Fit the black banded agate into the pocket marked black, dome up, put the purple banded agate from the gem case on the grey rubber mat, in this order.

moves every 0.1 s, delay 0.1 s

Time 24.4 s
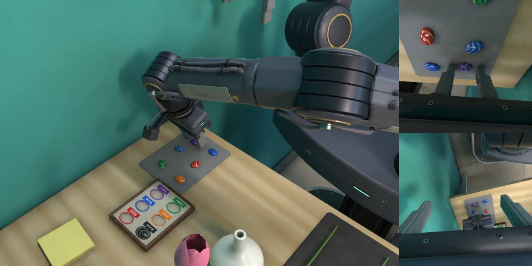C543 R526592435500600500561500421110e591533479 L500658407523594525427499568033e548578349

L502494500
L502485499499500500500
L504473497496500503508
L508464492492500508500
L512459487488500512520
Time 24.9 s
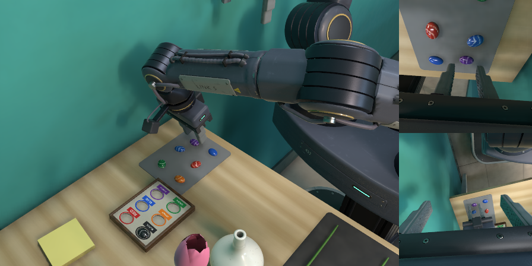C543 R526592435500600500561500421110e591533479 L501652406521595523427500568033e549573349

L515460484487500513500
L514465484488500511511
L511474488491500508500
L508484492494500505500
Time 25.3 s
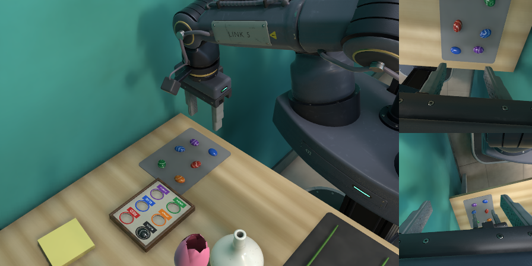C543 R526592435500600500561500421110e591533479 L506636400504600506427499568060e560553348

hold
L502498499
hold
hold
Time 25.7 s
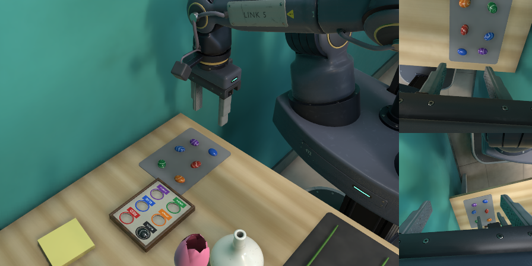C543 R526592435500600500561500421110e591533479 L508632398500600500427500568060e564548348

hold
hold
hold
hold
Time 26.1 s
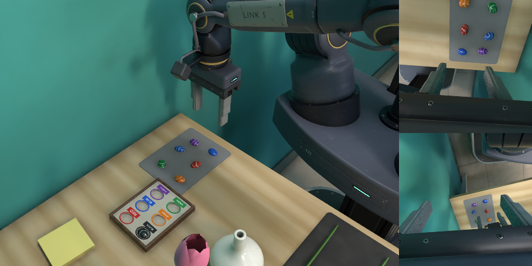C543 R526592435500600500561500421110e591533479 L508632398500600500427500568060e563548348

hold
hold
hold
hold
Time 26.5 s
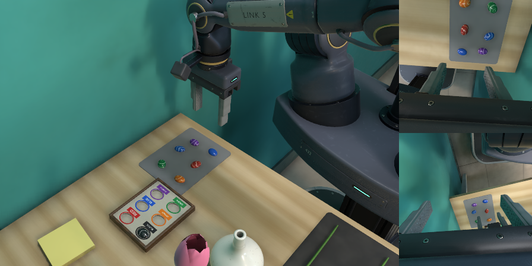C543 R526592435500600500561500421110e591533479 L508632398500600500427500568060e563548348

done
